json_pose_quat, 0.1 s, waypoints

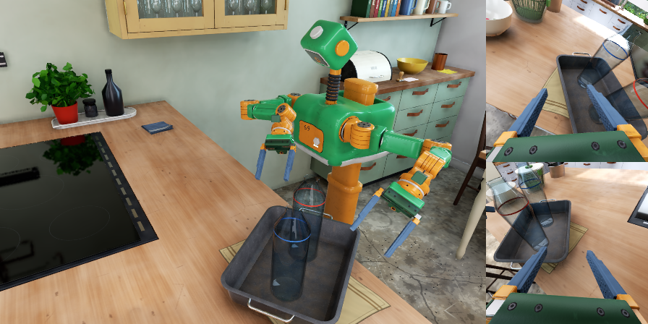R 407 158 150, 58 56 -59, 57 -80 -20, 80. L 368 505 150, 80 9 -59, 37 -85 37, 80. Camera 939 889 669, -45 -76 -47, -87 50 1
{"right": {"position": [0.407, 0.158, 0.150], "rotation": [0.222, -0.861, -0.226, -0.397], "gripper": 0.080}, "left": {"position": [0.368, 0.505, 0.150], "rotation": [0.083, 0.853, 0.262, 0.445], "gripper": 0.080}}

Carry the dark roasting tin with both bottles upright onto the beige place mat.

{"done": true}
